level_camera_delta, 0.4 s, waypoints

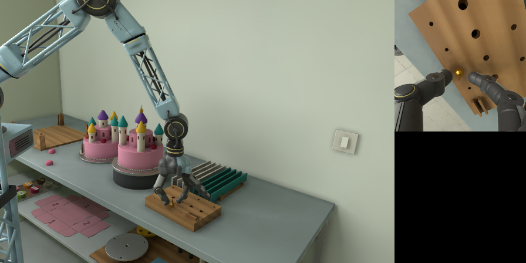R -51 587 1058, 0 100 0, 94 0 33, 25, tips 0 -25 176, 30 125 157, 0 23 178, -30 125 157. Base. Camera 658, 2 29 96, 100 -6 0

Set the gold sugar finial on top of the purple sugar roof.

R500512500500500500493t500504499i500500501m500495499r500500499 B500500500
